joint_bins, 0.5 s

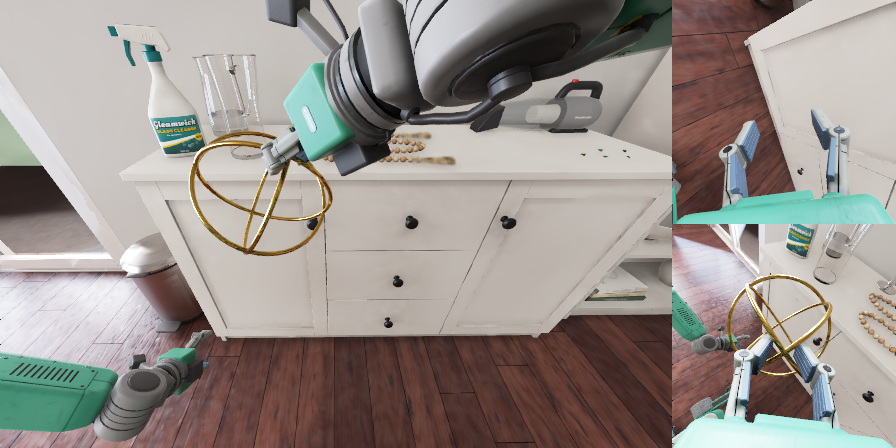R joints 131 23 86 124 76 53 -107, 403 58 790, 58 57 -58, 71 -71 0, 28. L joints 74 57 49 121 -11 61 26, 436 332 276, 73 -1 -68, 68 -1 73, 65. Torso joints 19. Base. Head 0 36. Camera 129 3 896, 81 0 -59, 0 -100 0

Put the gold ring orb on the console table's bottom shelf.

88 129 99 164 41 137 178 1 128 128 128 128 128 128 128 142 128 128 128 128 128 128
